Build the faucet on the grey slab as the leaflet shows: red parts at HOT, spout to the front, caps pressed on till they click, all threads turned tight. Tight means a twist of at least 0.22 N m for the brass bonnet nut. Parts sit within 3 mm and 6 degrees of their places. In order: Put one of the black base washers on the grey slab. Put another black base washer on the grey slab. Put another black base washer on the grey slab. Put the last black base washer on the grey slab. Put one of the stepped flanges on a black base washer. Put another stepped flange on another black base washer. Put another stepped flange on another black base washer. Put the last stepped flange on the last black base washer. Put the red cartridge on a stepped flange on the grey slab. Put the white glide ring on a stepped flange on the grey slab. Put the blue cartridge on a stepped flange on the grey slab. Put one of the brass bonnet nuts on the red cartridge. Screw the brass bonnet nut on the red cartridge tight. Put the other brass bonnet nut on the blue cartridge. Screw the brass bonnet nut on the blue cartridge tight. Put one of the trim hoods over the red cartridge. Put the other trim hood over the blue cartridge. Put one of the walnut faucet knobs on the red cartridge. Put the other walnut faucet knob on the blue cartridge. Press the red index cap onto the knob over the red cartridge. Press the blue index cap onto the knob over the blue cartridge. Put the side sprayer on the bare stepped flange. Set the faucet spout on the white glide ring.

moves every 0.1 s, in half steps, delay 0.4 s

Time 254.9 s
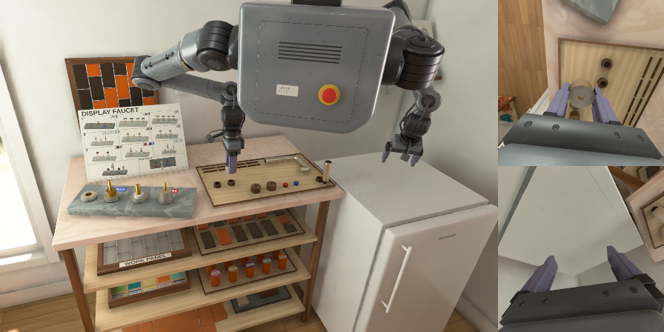C528 R648646536511589545403500524094e613521538 L487658536500600500475500597043e418570535

L391496501500490500500
L391496497500490500500
L391498491500490500500
L394496486502490499500
L394496481502488499500
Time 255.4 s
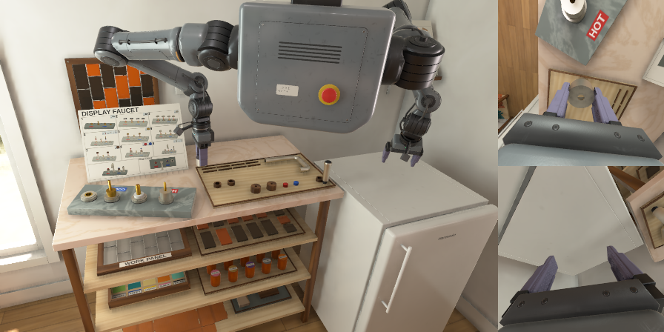C528 R648647536511589545403500524094e613521538 L457654537500600499464500593043e400547515

L394496475500488500500
L397496470500490500500
L398496467501490502500e505464458
L399498463501490502500
L400498460500488500500
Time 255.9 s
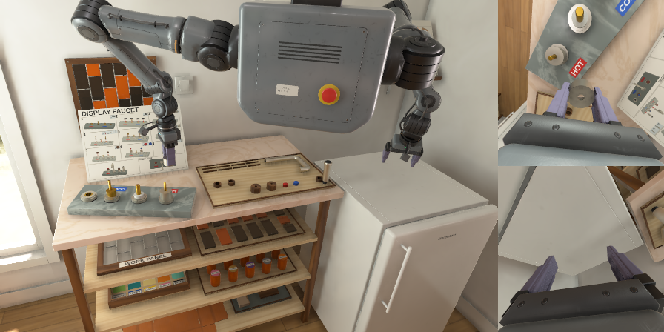C528 R648647536511589545403500524094e613521538 L427653533500600500455500589043e397527498

L402496460500488500500
L409498461498490501500
L421506468498492501500
L449518479
L480528492
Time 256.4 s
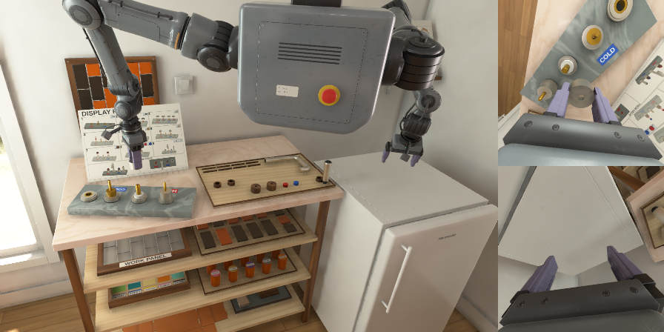C528 R648647536511589545403500524094e613521538 L399652523500600500446500584043e398517488

L497520499
L500506500
L498500501
hold
L499500498
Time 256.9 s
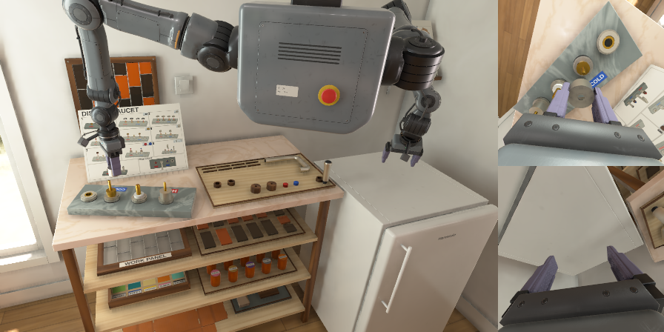C528 R648647536511589545403500524094e613521538 L384656517500600499442501581043e398517488

L491502492
L480506486
L478512484
L481518487
L489524493
L495528498
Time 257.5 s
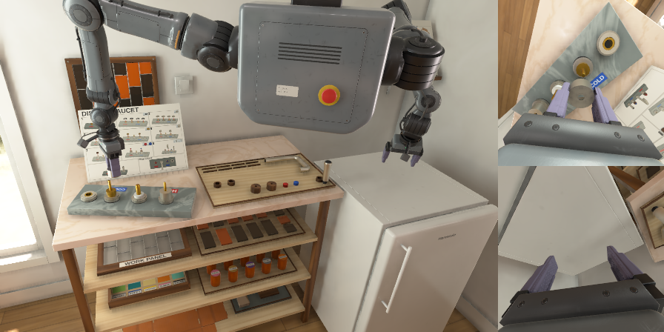C528 R648647536511588545403500524094e613521538 L383657516500600500442500581043e398518489

L498528501
L500524500
L500512500
hold
hold
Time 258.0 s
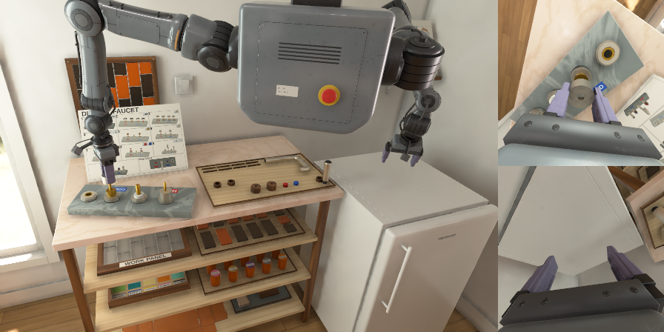C528 R648647536511589545403500524094e613521538 L379663514500600499442501581043e397523491

L500500500
L500502500
hold
hold
hold
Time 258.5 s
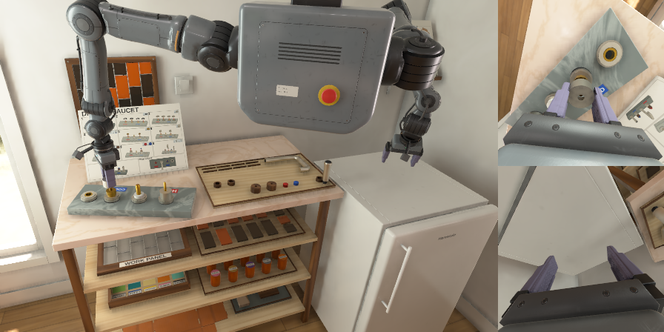C528 R648647536511588545403500524094e613521538 L379666514500600499442500581043e396525493

L500500500
L500502500
hold
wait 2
L498502501
L498506501
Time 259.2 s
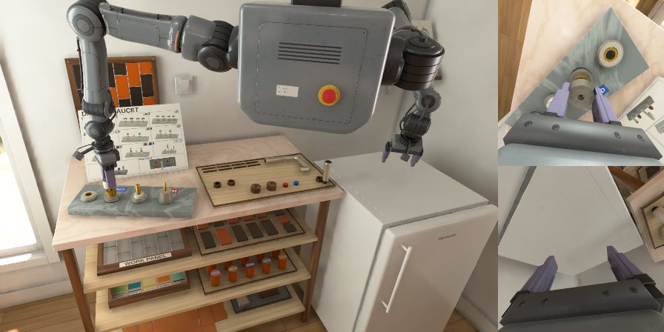C528 R648647536511589545403500524094e613521538 L379667514500600499442500581043e396526493

L500508500
L500508500
L500510500
L500510500
L499510498
L499510498
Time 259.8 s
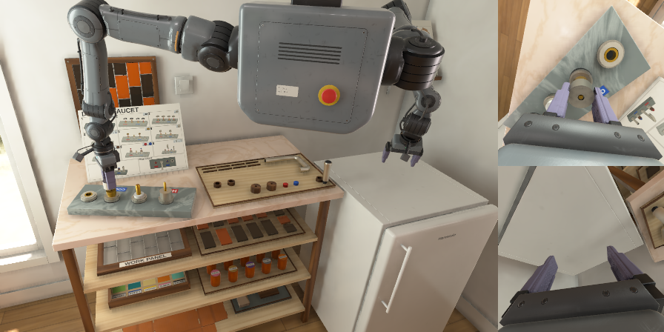C528 R648647536511589545403500524094e613521538 L379668514500600500442500581043e396527494

L500510500
L500510500
L500510500
L500508500
L500508500
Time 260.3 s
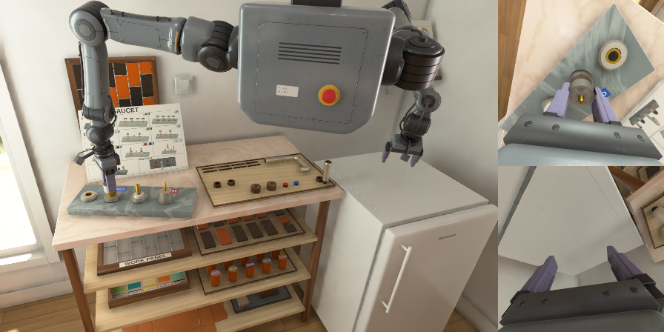C528 R648647536511589545403500524094e613521538 L379671513500600499442500581043e396529496

L500510500
L500510500
L500510500
L500510500
L500510500
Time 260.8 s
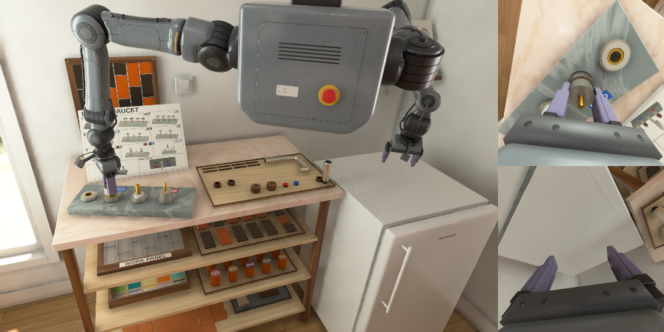C528 R648647536511589545403500524094e613521538 L379674513500600500442500581043e396532497

L500508500
L500500500
hold
hold
hold
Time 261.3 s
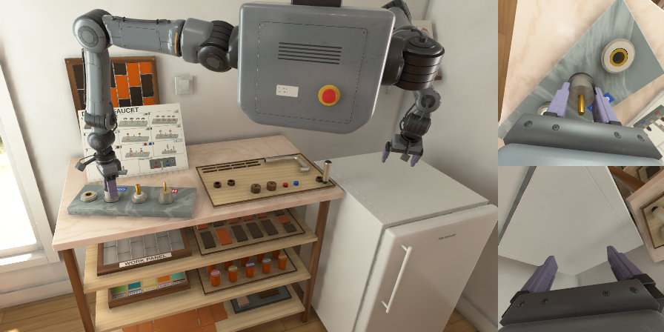C528 R648647536511588545403500524094e613521538 L379677513500600500442500581043e396534499

hold
hold
L500500500500500500510
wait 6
L500484500
L500460500
L503436501
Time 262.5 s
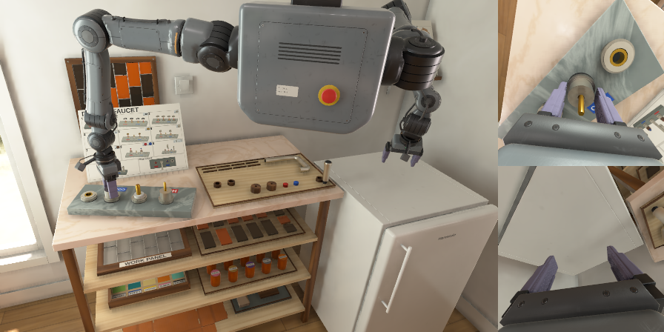C528 R648647536511588545403500524094e613521538 L379677513500600500442500581053e396534499

L510418503500504500500
L537434509500508500500
L575470517500508500500
L603496522499508498500
L605502523499510498500
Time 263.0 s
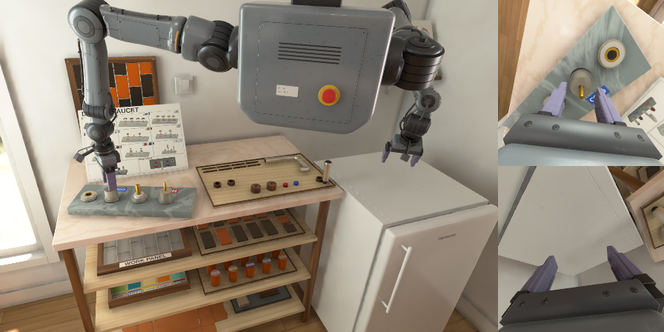C528 R648647536511589545403500524094e613521538 L380666514500600500442500582053e396527495

L603502524500510500500
L605502523500510500500
L605504523500510500500
L603504522500510500500
L605502521500510500500
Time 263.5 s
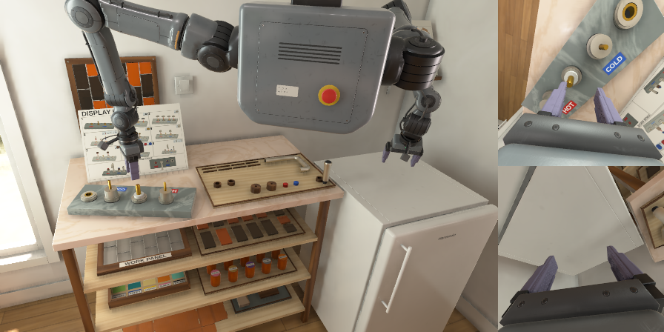C528 R648647536511588545403500524094e613521538 L400660518500600500449500586053e398519491

L605502523500508500500
L603504524499508498500
L603504524499510498500
L603502522500510500500
L605502521500510500500
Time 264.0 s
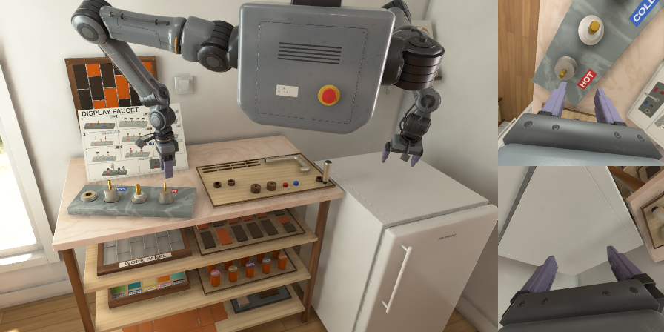C528 R648647536511589545403500524094e613521538 L432660525499600500458500591053e397528498

L605504523500510500500
L603504524500510500500e546584579
L603502524500510500500e561578585
L603502524500508500500
L605504521500508500500
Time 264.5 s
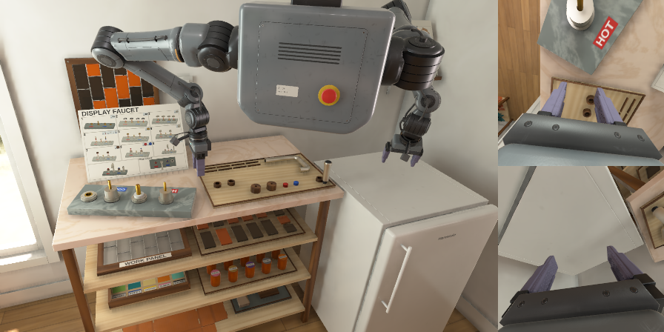C528 R648647536511589545403500524094e613521538 L461661531500600500467500594053e400547513

L604506520500510500500e594556582
L603512522500510500500e604530589
L599522523500510500500e609512585
L584538518500508500500e595514561
L561556513500508500500e569526529
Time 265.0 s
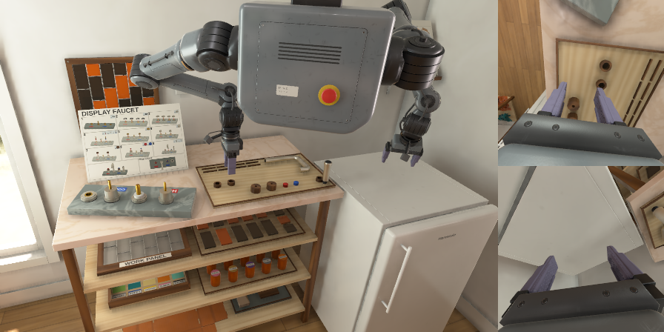C528 R648647536511589545403500524094e613521538 L490662538500600500475500597053e417569535

L536560507500506500500
L516550503
L507532502
hold
hold
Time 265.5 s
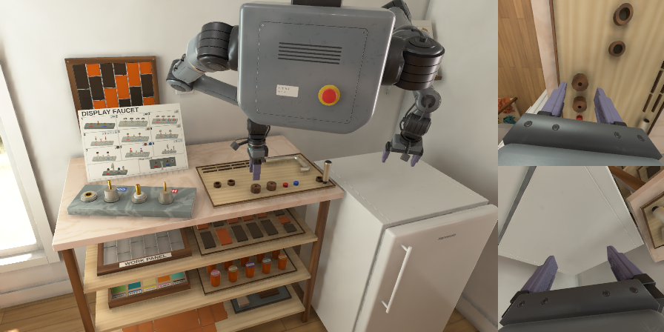C528 R648647536511588545403500524094e613521538 L513672543500600500484500599053e443576553

hold
hold
L500520500
L500540500
L499542498
L499534498
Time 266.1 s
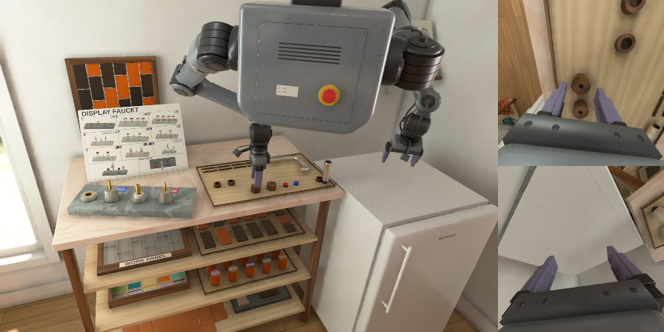C528 R648647536511588545403500524094e613521538 L514678543500600500484500599053e446580552

L500520500
hold
hold
L498498501500500500460
L500500500500500500460
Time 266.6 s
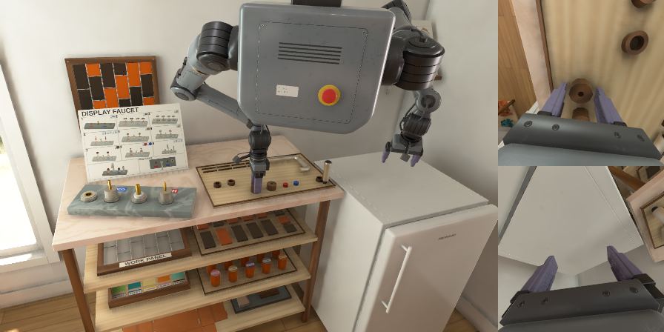C528 R648647536511589545403500524094e613521538 L514686543500600500484500599053e447584551

L500502500500500500460
hold
L500500500500500500460
L500500500500500500490
L500500500500500500490
L500500500500500500490
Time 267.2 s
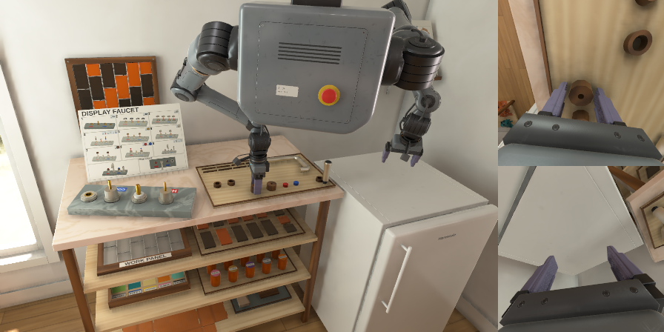C528 R648647536511588545403500524094e613521538 L514687543500600500484500599052e448584550

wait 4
L498476501500498500500
L496448499500494500500
L486426496500490500500e479464512
L478414493500486500500
L466408493500484500500e466444512
L454412490498484501500e463424515
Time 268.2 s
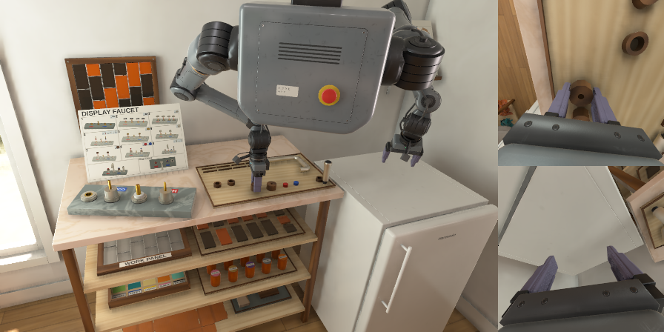C528 R648647535511589545403500524094e613521538 L514684543500600500483500598040e447583551

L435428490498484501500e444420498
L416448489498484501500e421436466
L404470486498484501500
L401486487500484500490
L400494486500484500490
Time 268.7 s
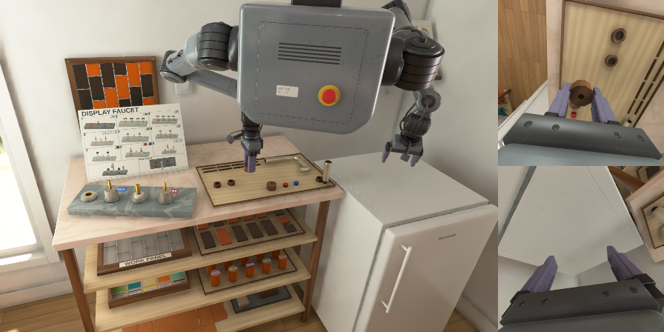C528 R648647536511588545403500524094e613522538 L505660541501600501469499595040e438569554

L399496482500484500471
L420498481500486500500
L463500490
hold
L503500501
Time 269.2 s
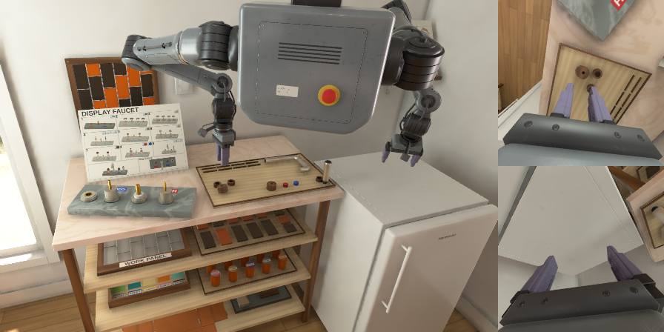C528 R648647536511588545403500524094e613521538 L478654537500600500455500589030e413555535

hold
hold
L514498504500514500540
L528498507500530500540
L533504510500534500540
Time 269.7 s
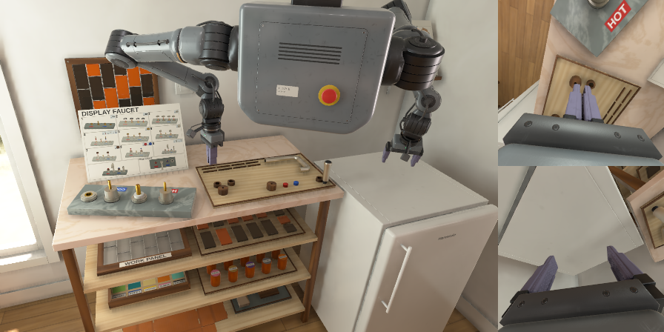C528 R648647536511588545403500524094e613521538 L470653535500600500451500587007e405550524

L530512509500534500540
L525522504500534500540
L518530502500536500539
L511534502500536500500
L510534503500534500500
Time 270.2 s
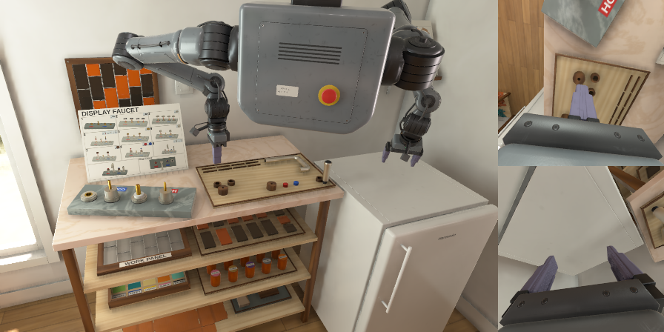C528 R648647536511588545403500524094e613521538 L476654537500600500470500595005e408553529

L507534502500534500500
L503534503500534500500
L503534501500534500500
L504536501500532500500e515512514
L504536501500526500500
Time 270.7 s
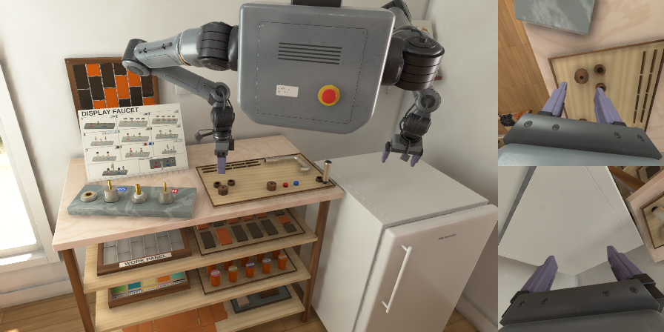C528 R648647536511589545403500524094e613521538 L480662537500600500500500600052e413558535

L503534503502520499500
L502534499500512500500
L501530497
L501518502
hold
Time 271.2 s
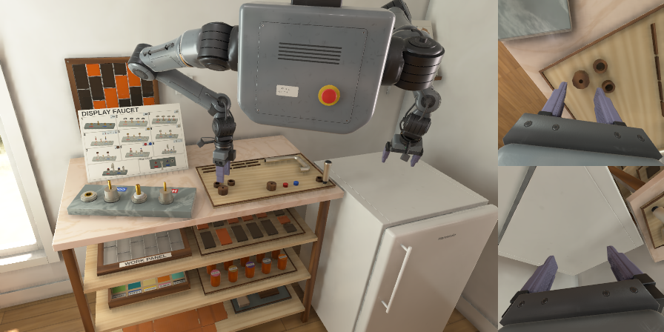C528 R648647536511588545403500524094e613521538 L481672538500600500531500595052e417562538

L500500500
hold
L500502500
L500520500
L499538498
L499540498502500499500
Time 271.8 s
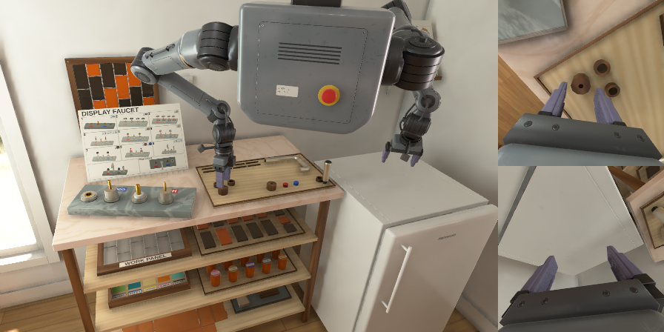C528 R648647536511589545403500524094e613521538 L481678538500600500536500593052e419565539

L498534501
L498520501
hold
hold
L500500500500500500460
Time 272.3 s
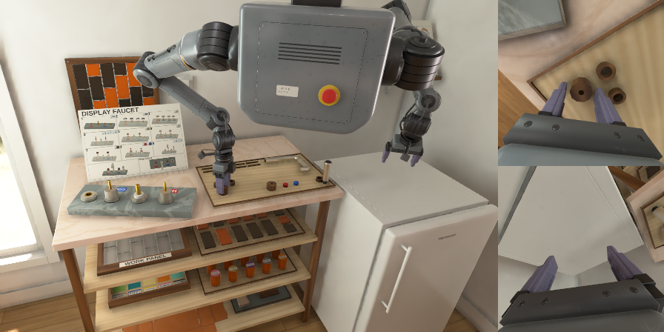C528 R648647535511589545403500524094e613521538 L481685538500600500535500594052e420569539

L500500500500500500460
L500500500500500500460
L500500500500500500460
L500502500500500500490
L500502500500500500490
L500502500500500500490
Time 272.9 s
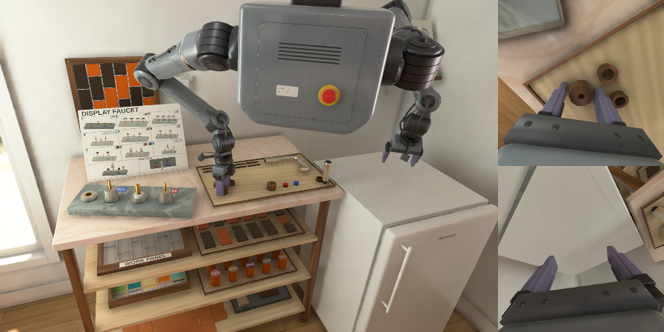C528 R648647536511588545403500524094e613521538 L481687538500600500535500594048e421570539

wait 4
L497476499500494500500
L495448498500488500500
L486426496500478500500
L480412490500470500500
L470406485500466500500
L459412478498464501500
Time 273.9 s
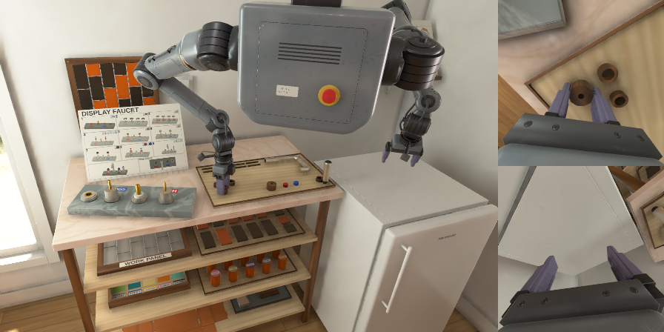C528 R648647536511589545403500524094e613522538 L481687538500600500535500594040e420569538

L442428471498464501500
L424446464500464500500
L414468458500464500500
L409482455500464500500
L409490455500464500500e473434378
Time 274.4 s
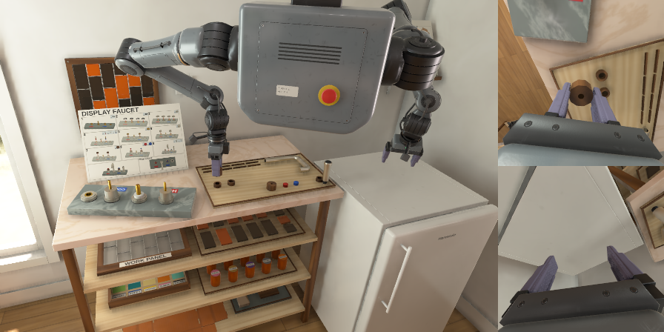C528 R648647536511588545403500524094e613521538 L474662534500600500506500600040e408556528

L409494455500464500500e485444382
L417498461500466500500e497450404
L427504466500472500500
L452516478500484500500
L480526490
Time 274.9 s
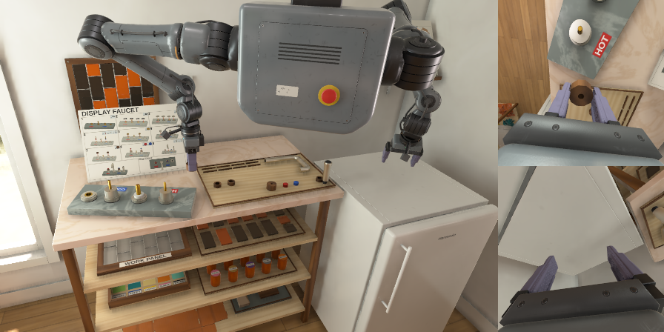C528 R648647536511588545403500524094e613521538 L453653524500600500475500597040e396537498

L496520499
hold
hold
hold
L484504491
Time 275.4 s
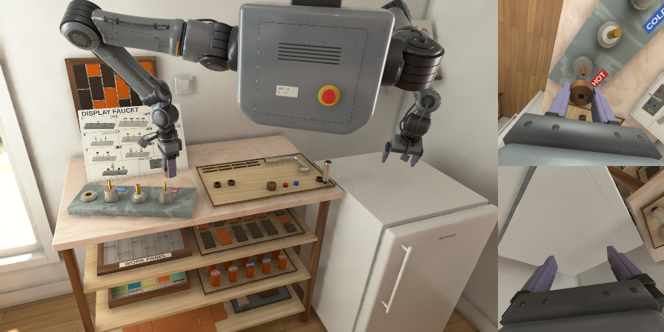C528 R648647535511589545403500524094e613521538 L434656516500600501453500588040e396529483

L471508482
L476516485
L488520496
L498514501
hold
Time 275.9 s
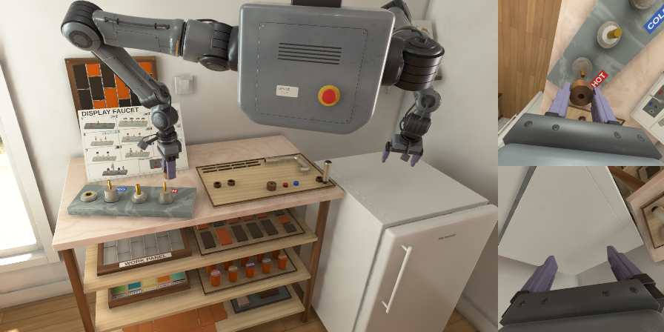C528 R648647536511588545403500524094e613521538 L433657515500600500453500588040e396529483

L499500498
hold
L500500500
L500504500
L500510500
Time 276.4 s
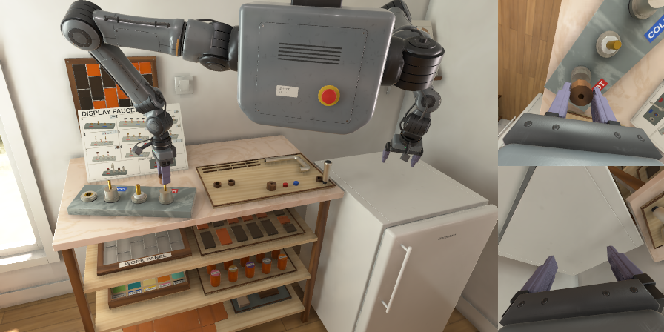C528 R648647536511589545403500524094e613521538 L429660513500600501453499588040e396529484

L500512500
L501510502
hold
hold
hold
L500508500
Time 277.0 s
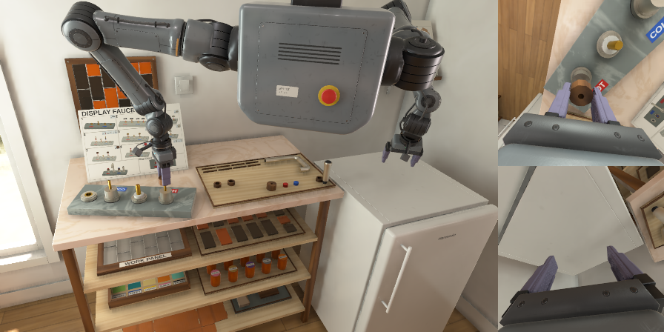C528 R648647536511588545403500524094e613521538 L429662513500600501453499588040e396530485

L500512500
L500514500
L502516499
L501518497
L501520497
L500520500
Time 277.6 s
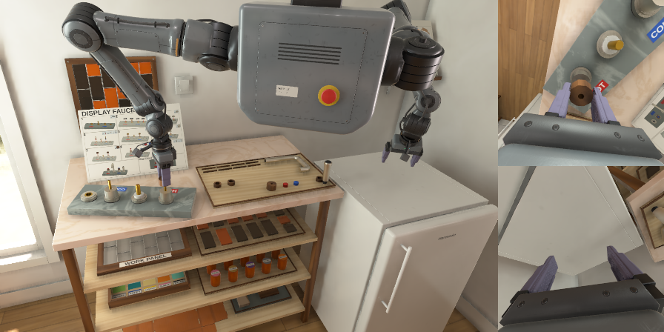C528 R648647536511588545403500524094e613522538 L429663513500600501453500588040e395531486

L500520500
L502520499
L502520499
L502520499
L499520498
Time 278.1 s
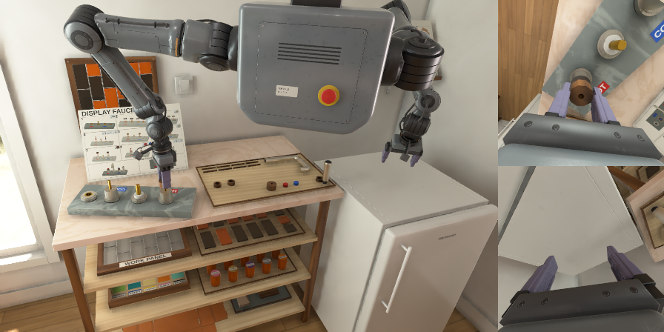C528 R648647536511588545403500524094e613522538 L429665513500600501453499588040e395532488

L499518498
L500518500
L500520500
L502520499
L502518499
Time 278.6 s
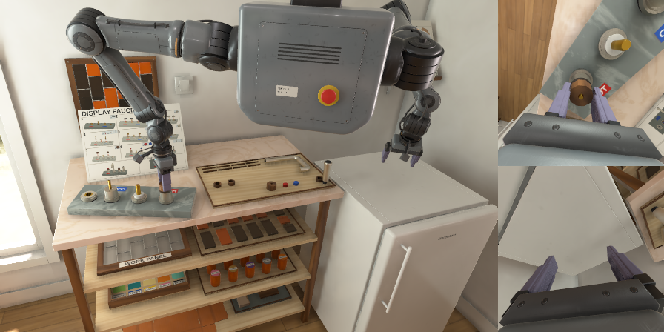C528 R648647536511588545403500524094e613522538 L429668513500600501453499588040e395534491

hold
hold
hold
L499508498
L499502498500500500511
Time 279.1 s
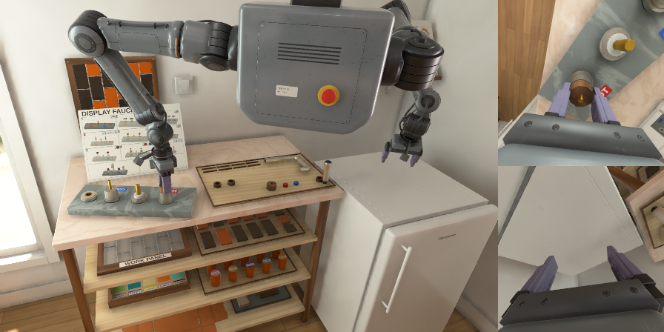C528 R648647536511588545403500524094e613521538 L429671513500600500452500588040e395536493

hold
hold
hold
hold
hold
L501496502
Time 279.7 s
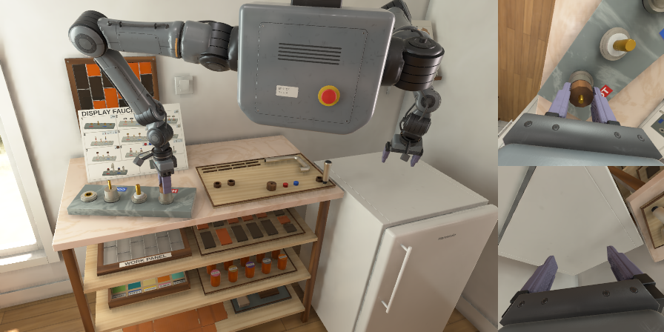C528 R648647536511588545403500524094e613522538 L429671513500600500452500588039e395536493

L501474502
L505452502500502500500
L526450508500504500500
L553460520500506500500
L580478530500508500500
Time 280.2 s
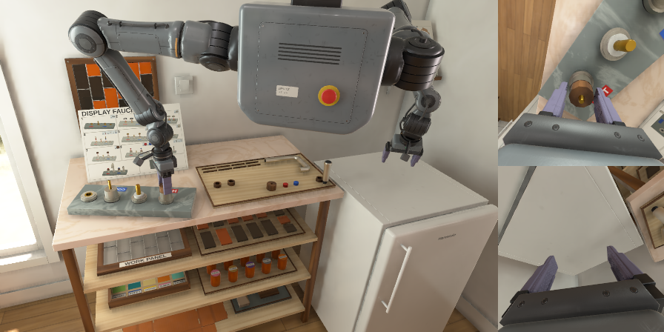C528 R648647536511588545403500524094e613521538 L429671513500600500452500588050e395535493

L594494534500510500500
L599502536500510500500
L601504535500508500500
L601504535497508499500
L599504536498508501500
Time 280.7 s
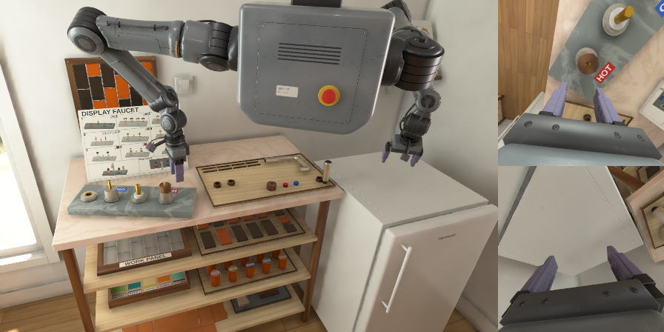C528 R648647536511589545403500524094e613521538 L443660518500600501457499590050e395534492

L599502536500508500500
L601502535500508500500e576554611
L598504534500510500500e589546607
L599504536500510500500
L600504533500508500500
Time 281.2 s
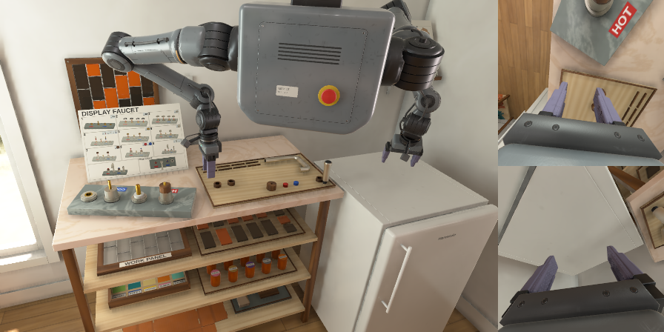C528 R648647536511588545403500524094e613521538 L468660527500600500464500593050e404552521

L600502533500508500500
L600504533500508500500
L598506534500508500500e607506559
L596516533500510500500e609496552
L592528534500510500500e598508534
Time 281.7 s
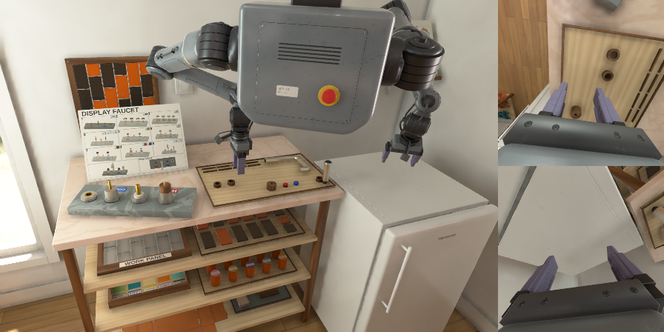C528 R648647536511589545403500524094e613521538 L499661537500600500473500596050e428565548

L572546524500508500500e574526513
L550560517500506500500e551534500
L527556510e530530494
L510544505e513520494
L501524502
